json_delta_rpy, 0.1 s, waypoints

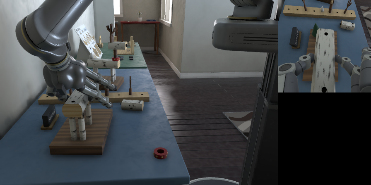R 550 328 157, 12 -60 -79, -95 -29 7, 52, tips 0 -39 175, 30 108 170, 0 36 178, -30 97 176. Camera 164 927 438, 28 -89 -36, -96 -30 0

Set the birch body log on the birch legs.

{"arm": {"position": {"x": 0.0, "y": 0.0, "z": -10.0}, "rotation": {"roll": 0.2, "pitch": 0.1, "yaw": 0.4}, "grip": 0.24, "thumb": {"thumb_x": 0.0, "thumb_y": 27.0, "thumb_z": -7.7}, "index": {"index_x": 0.0, "index_y": 0.6, "index_z": -0.5}, "middle": {"middle_x": 0.0, "middle_y": -40.2, "middle_z": -15.0}, "ring": {"ring_x": 0.0, "ring_y": -0.4, "ring_z": 0.2}}}
